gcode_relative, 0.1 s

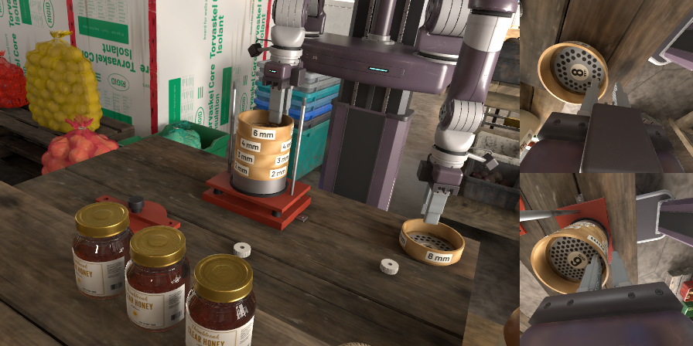R 348 -81 960, 0 0 -100, -100 1 0, 21. L 291 280 814, 0 0 -100, -94 -35 0, 28. Base. Camera 1164 325 1241, -80 -43 -42, -51 86 9

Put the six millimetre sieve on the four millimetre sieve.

T1 G91 G1 X0.0 Y0.0 Z0.0 A0.0 B0.0 C0.0 S32.2
T2 G91 G1 X0.4 Y0.0 Z-6.7
